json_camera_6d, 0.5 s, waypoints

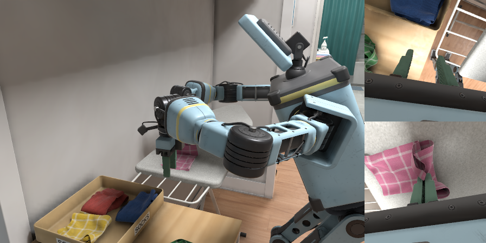R 1 77 1329, 3 94 35, 25 -35 90, 2. L -39 152 947, 0 94 33, 31 -32 90, 47. Base. Camera 1466, -1 -95 -33
{"right": {"position": [0.001, 0.077, 1.329], "rotation": [-0.967, -0.059, 0.249, 0.254, -0.345, 0.904], "gripper": 0.002}, "left": {"position": [-0.039, 0.152, 0.947], "rotation": [-0.951, -0.099, 0.292, 0.308, -0.318, 0.897], "gripper": 0.047}, "base": [0.000, 0.000, 0.000]}

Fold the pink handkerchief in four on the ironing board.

{"right": {"position": [-0.018, 0.110, 1.273], "rotation": [-0.963, -0.065, 0.261, 0.263, -0.429, 0.864], "gripper": 0.002}, "left": {"position": [-0.039, 0.152, 0.947], "rotation": [-0.949, -0.100, 0.300, 0.316, -0.318, 0.894], "gripper": 0.047}, "base": [0.000, 0.000, 0.000]}
